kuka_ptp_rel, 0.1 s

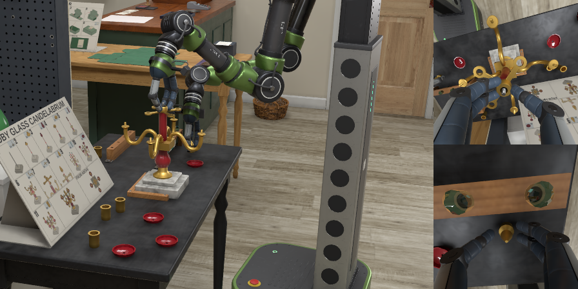R joints -44 13 73 36 -65 115, 403 166 766, 0 0 -100, 16 -99 0, 34, tips 0 -26 146, 12 25 147, -12 25 147. L joints 44 3 127 -21 -96 -152, 342 524 1001, 1 -3 -100, 16 99 -3, 14, tips 0 15 144, 12 -16 146, -12 -16 146. Torso joints 667. Base. Camera -439 2148 1491, 33 -89 -32, -93 -36 3

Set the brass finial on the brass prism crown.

R: PTP_REL {A1 0.00, A2 0.03, A3 -0.17, A4 0.04, A5 0.12, A6 -0.10}
R: GRIP(34.2)
L: GRIP(0.0)
